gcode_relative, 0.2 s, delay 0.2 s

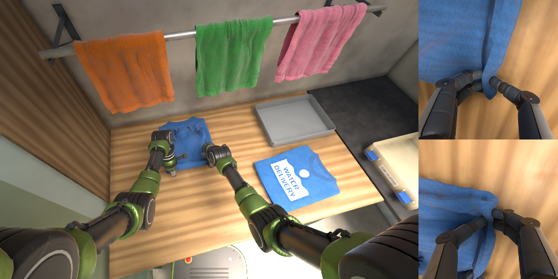R 579 4 18, 12 6 -99, -86 -49 -13, 7, tips 0 -11 141, 12 13 144, -12 13 144. L 534 187 20, 17 5 -98, -94 -29 -17, 7, tips 0 10 141, 12 -14 144, -12 -15 144. Base. Head 0 57. Camera 103 1 965, 54 0 -84, 0 -100 0

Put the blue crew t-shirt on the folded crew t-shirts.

T1 G91 G1 X1.1 Y0.9 Z-0.2 A0.0 B0.0 C0.0 S0.0
T1 M100 (thumb) 0.0 3.7 -1.7
T1 M100 (index) 0.0 -3.6 -1.2
T1 M100 (middle) 0.0 -4.1 -1.2
T2 G91 G1 X1.5 Y0.6 Z-0.1 A0.0 B0.0 C0.0 S0.0
T2 M100 (thumb) 0.0 -3.5 -1.5
T2 M100 (index) 0.0 3.4 -0.6
T2 M100 (middle) 0.0 3.1 -1.2
